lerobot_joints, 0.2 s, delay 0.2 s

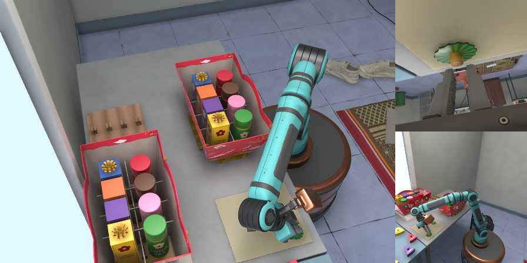R joints -32 18 89 34 101 -130, 569 459 30, -65 24 -72, -35 -94 0, 16. Base. Camera 1160 733 1188, -38 -51 -77, -81 59 1
{"j1.pos": -31.9, "j2.pos": 18.1, "j3.pos": 88.8, "j4.pos": 33.8, "j5.pos": 101.4, "j6.pos": -129.6, "grip.pos": 14, "forward.pos": 0.0, "left.pos": 0.0, "turn_left.pos": 0.0}

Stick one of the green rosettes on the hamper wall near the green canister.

{"j1.pos": -33.3, "j2.pos": 5.6, "j3.pos": 97.6, "j4.pos": 19.5, "j5.pos": 91.8, "j6.pos": -128.4, "grip.pos": 14, "forward.pos": 0.1, "left.pos": 0.0, "turn_left.pos": 0.0}
